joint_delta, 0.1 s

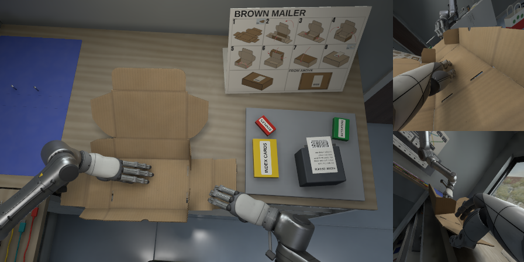R joints 20 63 -69 102 13 23 29, 491 -185 910, 25 56 -79, 32 72 61, 50, tips 13 18 134, 25 83 136, 6 84 135, -11 84 131. L joints 28 37 -41 92 80 -63 -58, 560 153 840, 1 -8 -100, 0 100 -8, 38, tips 31 -106 100, 29 -154 105, 5 -166 110, -19 -156 105. Torso joints 872. Base. Camera 378 -117 1882, 33 2 -94, 6 -100 0

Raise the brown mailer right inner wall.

R591533428509472544559499t500501500m501500500r500499500 L507498483497476491514485t499503504i500500500m504519517r500500500 B500500500
